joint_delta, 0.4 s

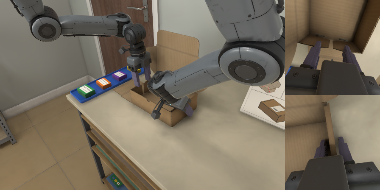R joints 26 23 -95 79 19 -64 80, 386 -113 26, 54 -17 -83, -10 -99 13, 30. L joints 13 13 -27 77 -67 -67 -6, 400 119 83, 0 -9 -100, -99 11 -1, 55. Torso joints 617. Base. Camera -183 -434 560, 59 57 -57, 65 -76 -8

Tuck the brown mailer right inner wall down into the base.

R504479465453535520510494 L498501500500500502500501 T498 B500500500
